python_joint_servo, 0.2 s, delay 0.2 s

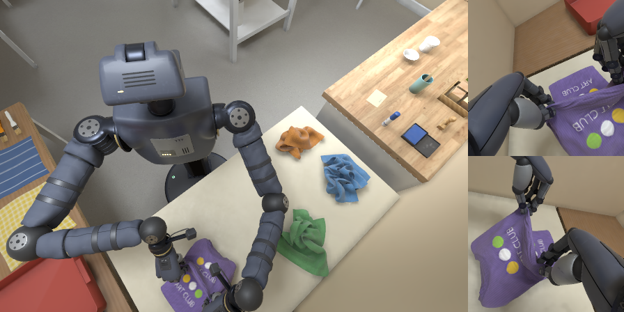R joints 90 31 -94 121 50 -82 102, 492 -26 992, 2 17 -98, 100 -7 0, 2, tips 11 40 124, 22 54 127, 3 58 127, -13 47 122, -28 49 109. L joints 58 19 -37 81 65 -85 -9, 606 55 991, -14 -11 -98, -62 79 0, 0, tips 19 -41 124, 23 -56 127, 4 -52 124, -12 -47 122, -27 -49 110. Torso joints 699. Base. Camera 466 136 1839, -38 8 -92, 16 99 2
right.servo_j([1.579, 0.535, -1.640, 2.107, 0.877, -1.432, 1.774])
right.gripper.move(0.002)
right.move_thumb(0.011, 0.040, 0.124)
right.move_index(0.022, 0.054, 0.127)
right.move_middle(0.003, 0.058, 0.127)
right.move_ring(-0.013, 0.047, 0.122)
right.move_little(-0.028, 0.049, 0.109)
left.servo_j([1.006, 0.324, -0.649, 1.412, 1.134, -1.476, -0.154])
left.gripper.move(0.000)
left.move_thumb(0.019, -0.041, 0.124)
left.move_index(0.023, -0.056, 0.127)
left.move_middle(0.004, -0.052, 0.124)
left.move_ring(-0.012, -0.047, 0.122)
left.move_little(-0.027, -0.049, 0.110)
torso.move(0.699)
base.move(0.000, 0.000, 0.000)

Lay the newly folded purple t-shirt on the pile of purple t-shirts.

right.servo_j([1.541, 0.617, -1.662, 2.079, 0.838, -1.338, 1.690])
right.gripper.move(0.000)
right.move_thumb(0.020, 0.077, 0.105)
right.move_index(0.019, 0.031, 0.116)
right.move_middle(0.005, 0.044, 0.120)
right.move_ring(-0.013, 0.048, 0.121)
left.servo_j([1.015, 0.256, -0.681, 1.313, 1.076, -1.405, -0.157])
left.move_thumb(0.020, -0.075, 0.105)
left.move_index(0.019, -0.031, 0.116)
left.move_middle(0.005, -0.044, 0.120)
